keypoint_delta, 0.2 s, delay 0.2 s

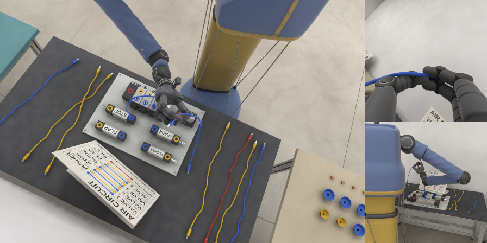R 66 817 278, 22 -38 -90, -89 -45 -3, 0, tips 0 -5 155, 15 2 160, -15 2 156. Base. Camera 1251, 10 94 32, 99 -10 0

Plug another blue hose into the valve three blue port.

R499440421474502492473503495t500511494i500487491m500493496 B500500500
